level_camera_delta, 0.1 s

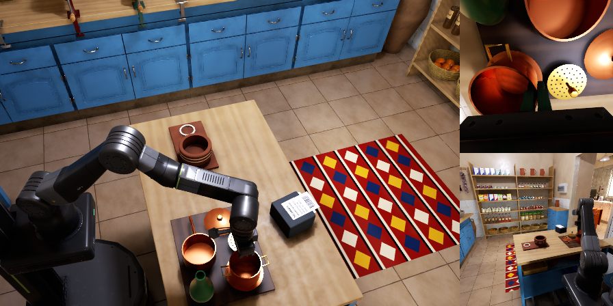R 55 1117 561, 0 100 1, -26 -1 96, 4. Base. Camera 1212, 1 75 66, 100 -2 0

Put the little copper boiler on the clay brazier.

R496457515499500500496 B500500500
